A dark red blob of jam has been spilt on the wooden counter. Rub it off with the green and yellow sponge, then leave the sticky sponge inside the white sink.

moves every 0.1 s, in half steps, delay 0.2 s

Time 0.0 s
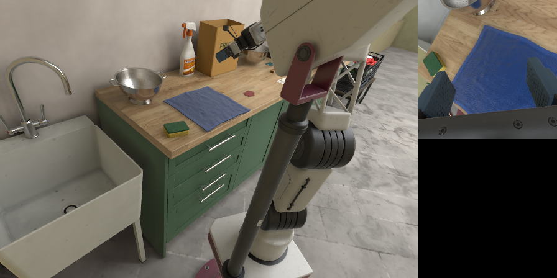C538 R525603547422562494509520598094e586518405

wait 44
R491508484501496498500
R481518464503492497500
R470526445504488495500
R462532432505486493500
R454536418505484493500
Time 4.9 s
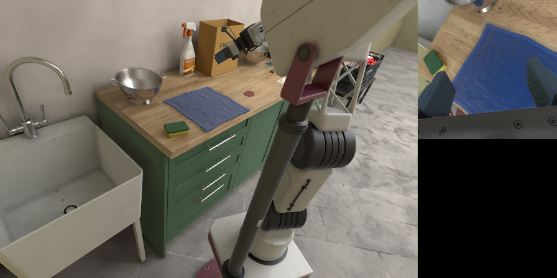C538 R523605544423563493506519598094e585518403

R451538411506482494500
R450538406507480492500
R450538406507480492500
R449538408506480494500
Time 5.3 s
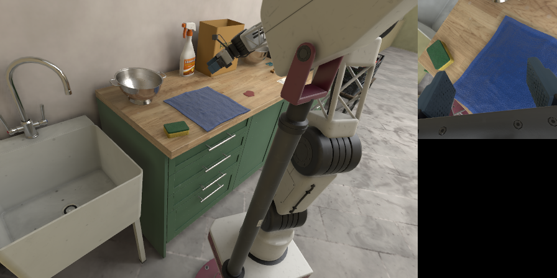C538 R514612527427567487496515599094e586518394

R449538408508480494500
R449542408508480494500
R449542408508480494500
R451546411506482494500
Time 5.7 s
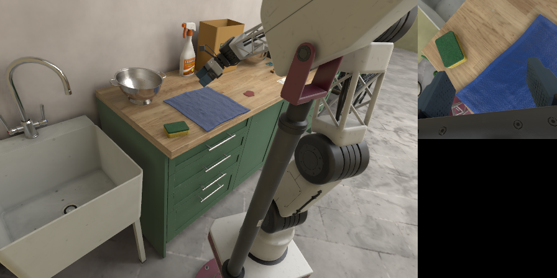C538 R504619510432571481484511598094e588518386

R452548413508482494500
R453552416508482494500
R454556418508482496500
R460552427506484496500
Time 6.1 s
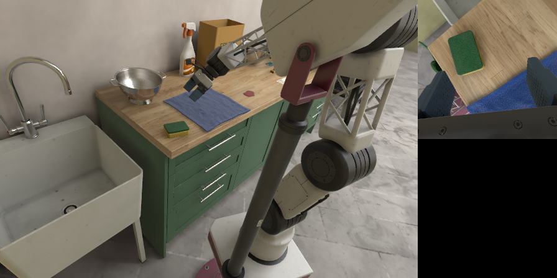C538 R492630488439576476469505595094e591518380

R468546440505488498500
R475536455504490499500
R483528469503492499500
R491514484
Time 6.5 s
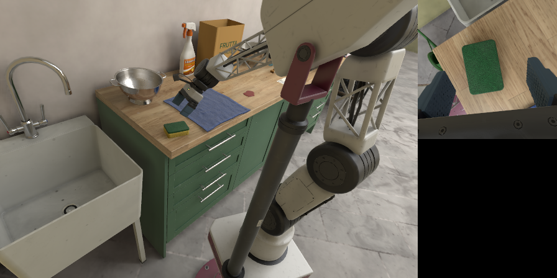C538 R484641473445579474458501591094e592519380

hold
hold
hold
hold
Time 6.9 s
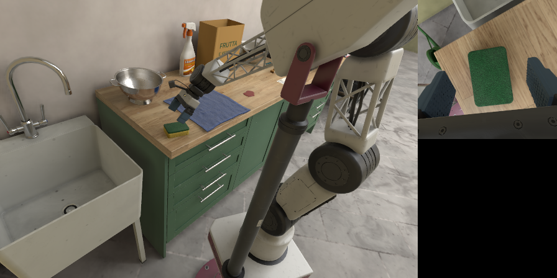C538 R481645469446580473455500589094e591519381

hold
hold
hold
hold
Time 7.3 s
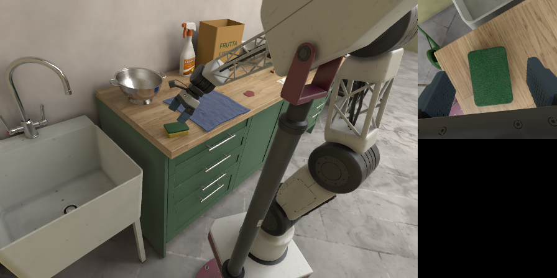C538 R482645469446580473455500589094e591519381

hold
hold
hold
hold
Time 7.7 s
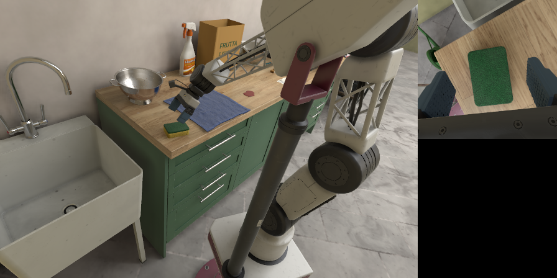C538 R482645469446580473455500589094e591519381

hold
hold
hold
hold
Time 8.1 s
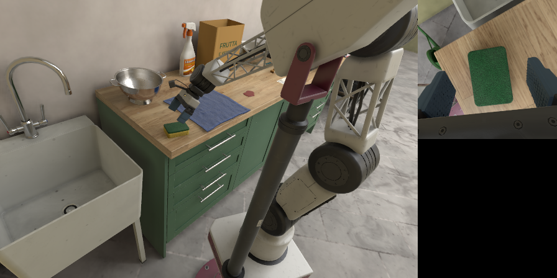C538 R482645469446580473455500589094e591519381

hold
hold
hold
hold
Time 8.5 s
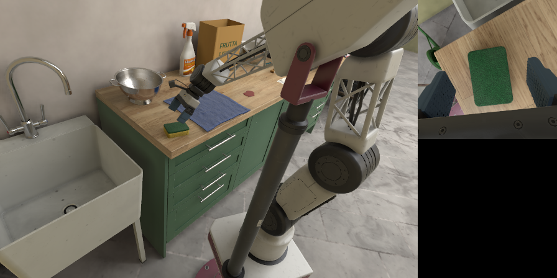C538 R482645469446580473455500589094e591519381

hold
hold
R499516497
R498534495
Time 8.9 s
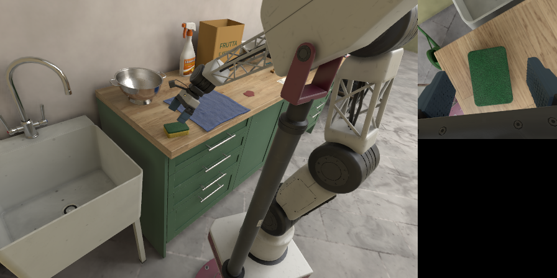C538 R482645469446580473455500589094e591519381

R496552494
R498560495
R499558496
R499548497
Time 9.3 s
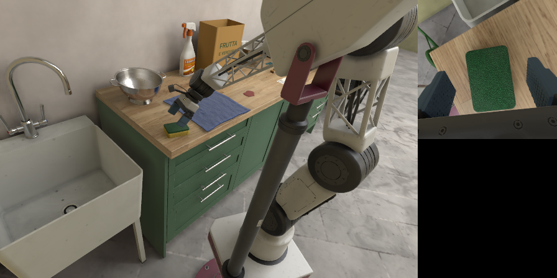C538 R481651468446580473455500589094e589520384

R498534499
R500524500
hold
R500504500
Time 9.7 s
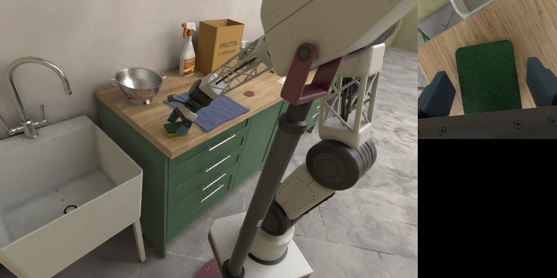C538 R481661467446580473455500589094e584521389

R500500500
R500500500500500500460
R500500500500500500460
R500500500500500500460
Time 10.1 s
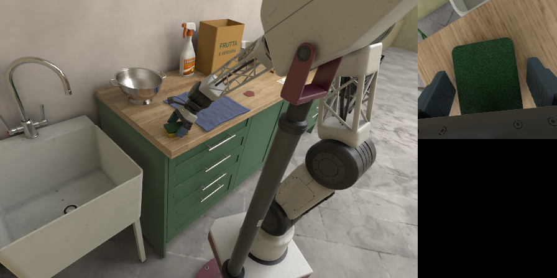C538 R481663468446580473455500589094e584521390

hold
R500500500500500500464
hold
hold
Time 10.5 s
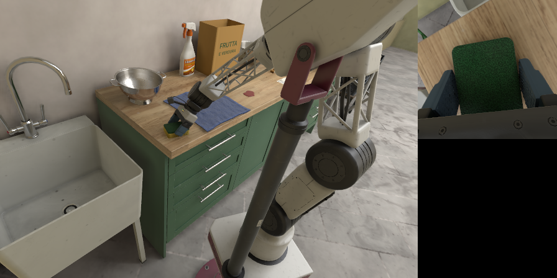C538 R481663468446580473455500589068e584521390

hold
R500498500
R500488500
R501472503
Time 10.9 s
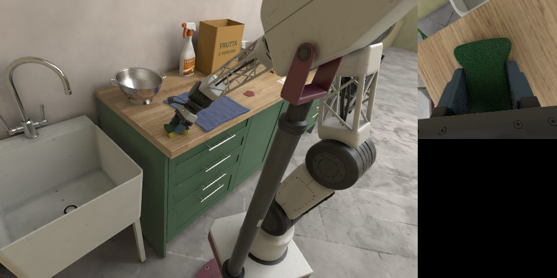C538 R481663468446580473455500589048e584521390

R506454506
R509450510
R509462510
R507480509
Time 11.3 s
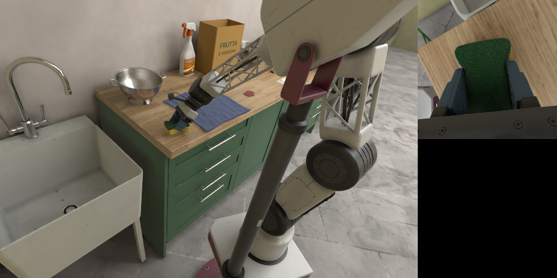C538 R481657468446580473455500589048e586521387

R503492503
hold
hold
hold
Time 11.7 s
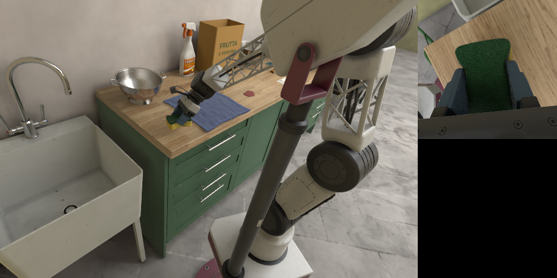C538 R483652470446580473455500589048e589520384

hold
hold
hold
hold
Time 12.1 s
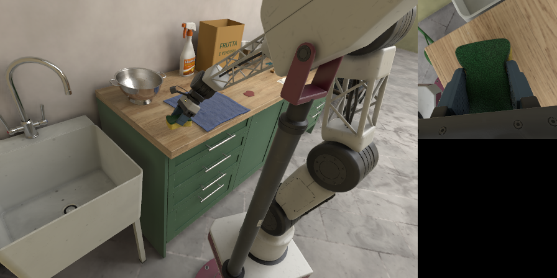C538 R483652470446580473455500589048e589520384

hold
hold
R512490515500506500500
R525480532500512500500
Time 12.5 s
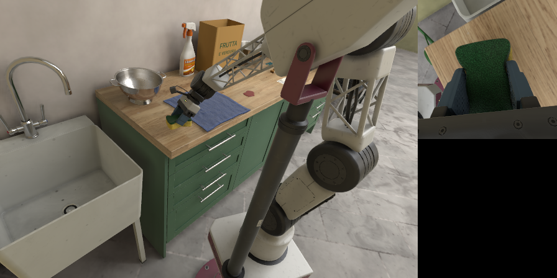C538 R483652470446580473455500589048e589520384

R537472547500516500500
R547470559500520500500
R558472571500524500500
R563478579500528500500
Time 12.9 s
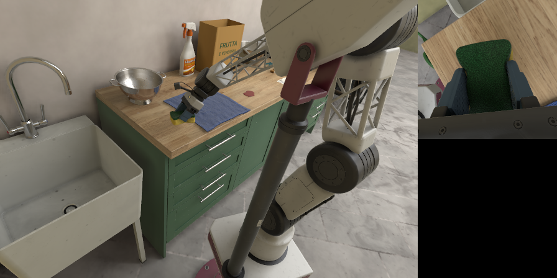C538 R487648475444579477462500592048e590520382

R568488585501530498500
R569496588501530498500
R569500588502528501500
R570502586502530501500
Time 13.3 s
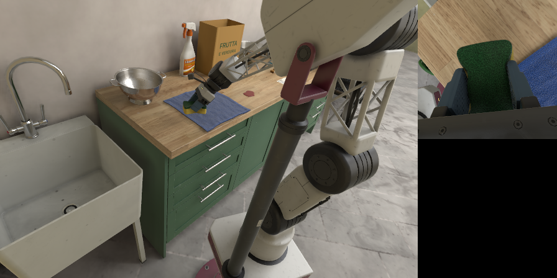C538 R500643492440579488480501598048e590519381

R572504586501530498500
R571504588501530498500
R571504588500530500500
R572504586500530500500
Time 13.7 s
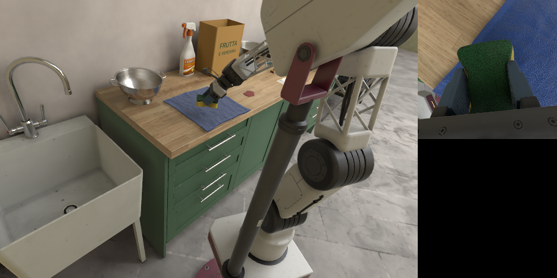C538 R515643510439579501502500600048e588519385

R572504586501530498500
R571504588501530498500
R571504588501530498500
R571504588500530500500
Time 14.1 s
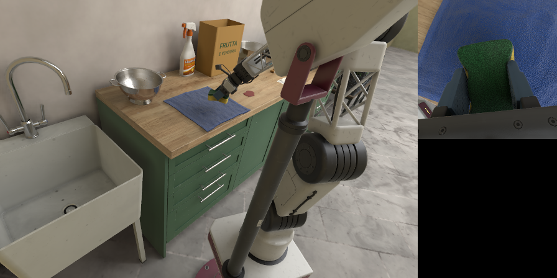C538 R530644528441579514523500597048e587519393

R572504586500530500500
R572504586501530498500
R572502586503530499500
R572504586503530499500
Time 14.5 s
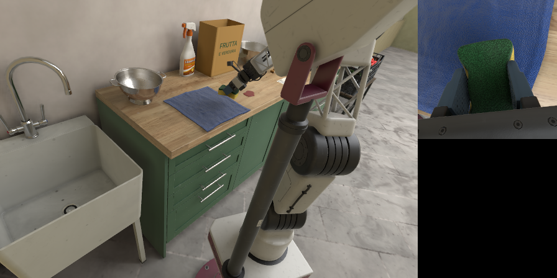C538 R544644544444579524541501591048e587520403

R572504586500530500500
R573504589500530500500
R574504587501530498500
R572504586501528498500
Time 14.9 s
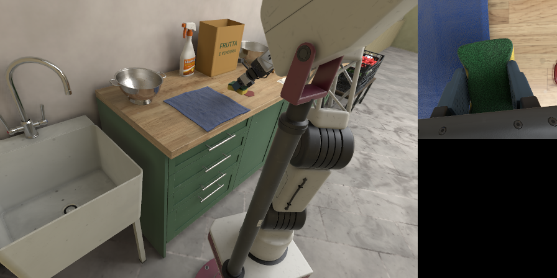C538 R561645565452580537561500579048e588522414

R570516584500526500500
R566532578500524500500
R554546563503518499500
R537554547503510499500
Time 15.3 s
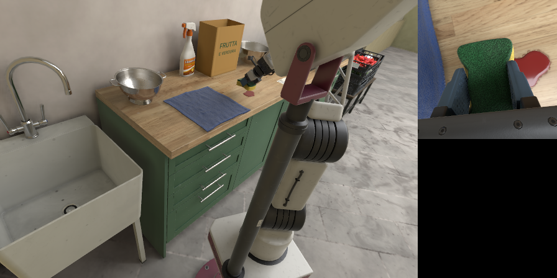C538 R576646583460580545576501565048e590524427

R522550529500506500500
R513540517
R507528509
R504518506
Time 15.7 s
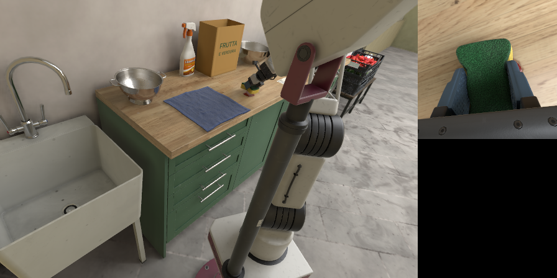C538 R585656593465580549582500558048e593529439

R501508503
hold
hold
R500500500
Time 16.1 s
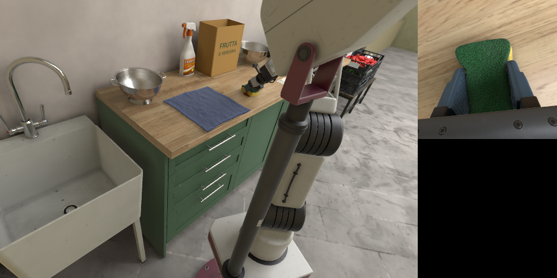C538 R586661594465580549582500557048e593530443

hold
hold
hold
R489498500499500510500
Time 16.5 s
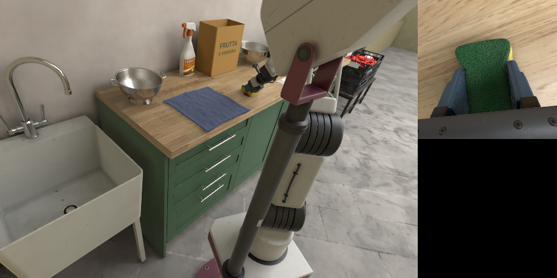C538 R586661594465580549582500557048e593530443

R479498499496500518500
R475500491490500511500
R476502483485498499500
R480502478488498492500
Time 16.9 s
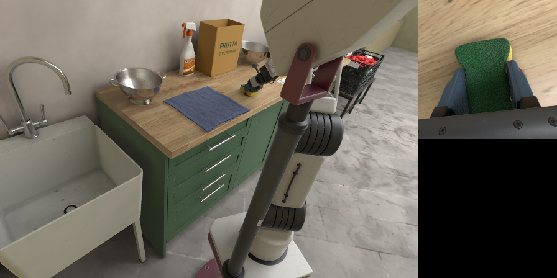C538 R584660594460578548582506557048e593531443

R486502478495500490500
R497500484507500481500
R510502491515498476500
R520500496515498480500
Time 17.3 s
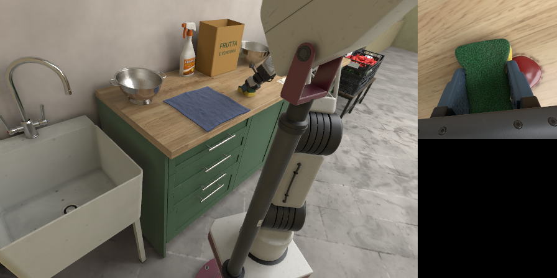C538 R580661590463583542582508557048e592529442

R527500503513500488500
R531502509510500495500
R531500515508500501500
R529500519509500503500
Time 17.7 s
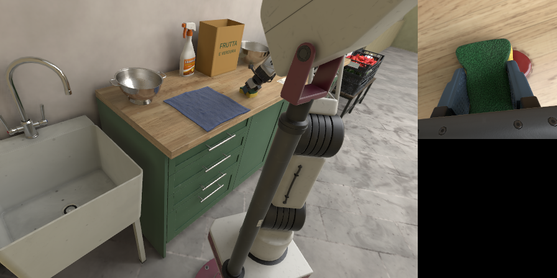C538 R583661589474582550581490558048e591528438

R528498523511500506500
R528498524509500510500
R523498525505500510500
R513500524500500511500
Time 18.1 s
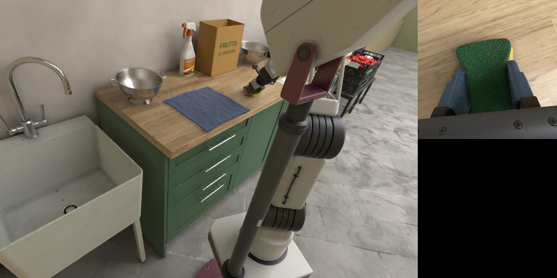C538 R590661593472578556581488557048e593530439

R507500522496500511500
R500500517493498514500
R494500513490498518500
R485500507488500515500
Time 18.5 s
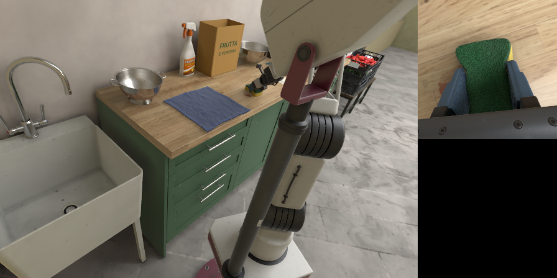C538 R593661598466575556582494557048e595532443

R478498501489500513500
R474500495491500507500
R471504492490498503500
R469502487490498499500
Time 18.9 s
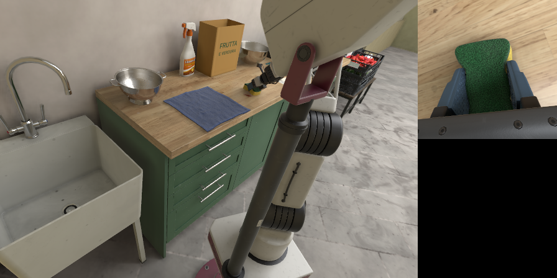C538 R590661600457575550581508558048e596533447

R471502481489500496500
R472500477490500492500
R473502474492498493500
R478500473494498492500
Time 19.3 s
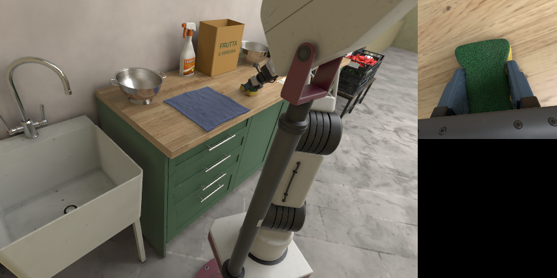C538 R584661597457579545581512557048e594532447

R485500476497500490500
R490502480501500490500
R496502482506500487500
R503500484510500484500
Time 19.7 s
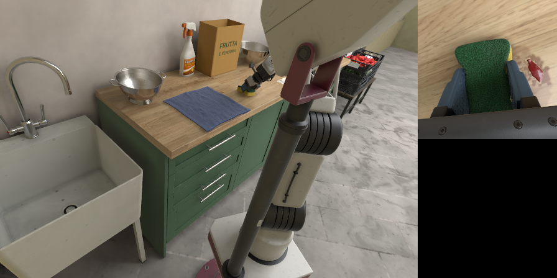C538 R579661592462583541581509557048e592530443

R511500487510500482500
R519502494510498484500
R525500500510498489500
R530500506508500494500
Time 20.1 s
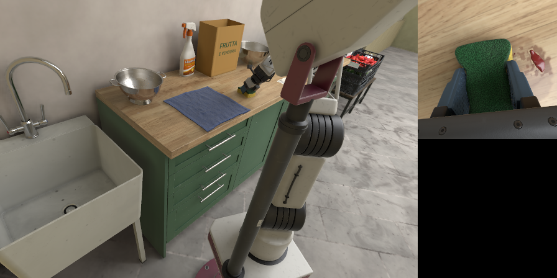C538 R580661588471584546582497558048e590528438

R534500512509500499500
R536500519511500504500
R534500524514500507500
R531500528512500508500
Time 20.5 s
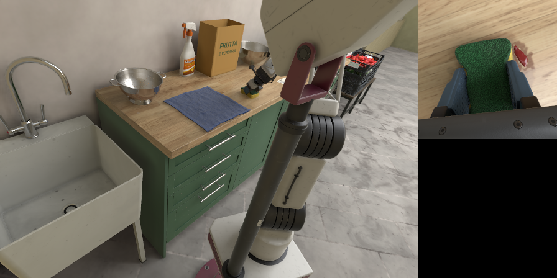C538 R586661589475582551581489558048e592529437

R528498529507500509500
R522498529503498510500
R515498529500498511500
R507500523495500513500
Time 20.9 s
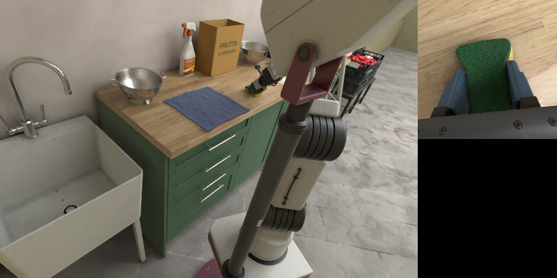C538 R592661595470576558581489557048e594532440

R500502519491500514500
R491502514489500513500
R484500509489500513500
R476500502490500511500
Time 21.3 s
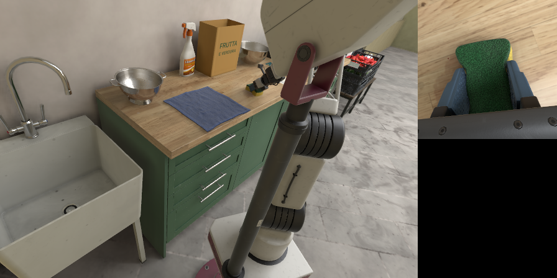C538 R594661600463575555582498558048e597534446

R470500496492500506500
R465502490493498502500
R463504485492498497500
R465504479491500495500
